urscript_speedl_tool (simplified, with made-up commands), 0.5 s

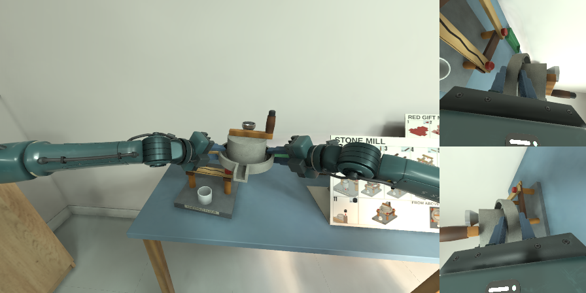R 171 252 428, -53 38 76, 51 86 -7, 28. L -5 252 447, 66 38 64, 52 -86 -3, 28. Base. Camera 476, 0 46 89, 100 0 0

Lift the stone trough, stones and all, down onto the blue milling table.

right: speedl(in_tool([0.000, 0.000, 0.000, 0.00, 0.00, 0.00]), a=5)
right: rq_move(255)
left: speedl(in_tool([0.000, 0.000, 0.000, 0.00, 0.00, 0.00]), a=5)
left: rq_move(255)
set_base([-0.158, -0.151, -0.002])
